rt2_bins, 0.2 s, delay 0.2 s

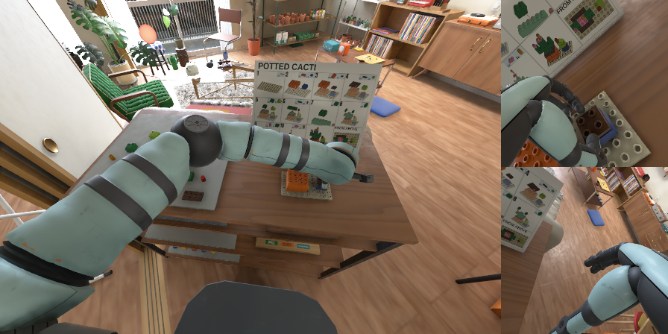R 449 -368 378, -8 3 -100, 90 -42 -8, 81, tips 13 -10 103, 18 89 104, 3 90 105. L 491 -174 34, -8 -14 -99, -100 -2 8, 20, tips 13 -16 91, 15 -59 91, 5 -38 53. Base. Head 7 43. Camera 148 8 500, 62 9 -78, 12 -99 -2

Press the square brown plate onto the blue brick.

0 128 128 128 128 128 128 0 128 128 128 128 128 128 128 128 128 128 128 130 137 123 127 180 128 128 128 128 128 128 128 127 129 128 128 128 128 128
